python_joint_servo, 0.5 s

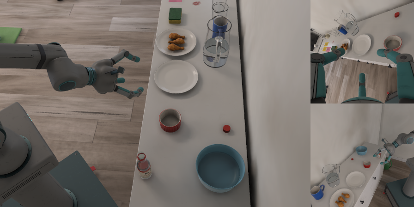R joints 3 -30 27 128 18 3 144, 531 -91 1020, 79 -3 -62, -60 -28 -75, 105, tips 0 -67 179, 52 30 179, -52 30 179. Camera 190 -746 1868, 32 48 -81, 78 -62 -7
arm.servo_j([0.060, -0.527, 0.475, 2.239, 0.310, 0.053, 2.516])
arm.gripper.move(0.105)
arm.move_thumb(0.000, -0.067, 0.179)
arm.move_index(0.052, 0.030, 0.179)
arm.move_middle(-0.052, 0.030, 0.179)

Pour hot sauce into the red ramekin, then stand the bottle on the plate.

arm.servo_j([0.062, -0.432, 0.477, 2.373, 0.587, -0.445, 2.277])
arm.gripper.move(0.092)
arm.move_thumb(0.000, -0.056, 0.179)
arm.move_index(0.049, 0.028, 0.179)
arm.move_middle(-0.048, 0.028, 0.179)
